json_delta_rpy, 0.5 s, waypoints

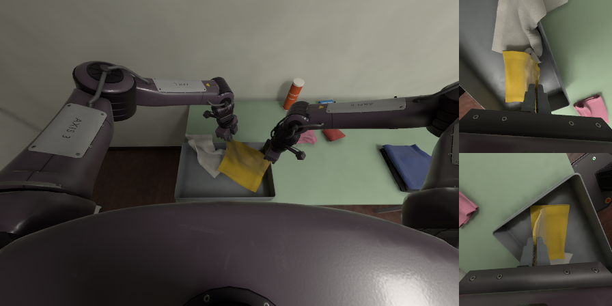R 430 -178 227, 10 5 -99, -87 48 -6, 4. L 528 -2 226, -1 -13 -99, 87 -48 6, 3. Base. Head 0 62. Camera 122 -1 850, 47 0 -89, 0 -100 0

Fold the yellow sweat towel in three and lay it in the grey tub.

{"right": {"position": {"x": 18.7, "y": -10.2, "z": -25.0}, "rotation": {"roll": -1.0, "pitch": 0.1, "yaw": 0.0}, "grip": 0.06}, "left": {"position": {"x": 19.1, "y": -10.5, "z": -24.9}, "rotation": {"roll": 0.6, "pitch": -1.0, "yaw": 0.1}, "grip": 0.00}, "base": {"forward": 0.1, "left": 0.0, "turn_left": 0.0}}
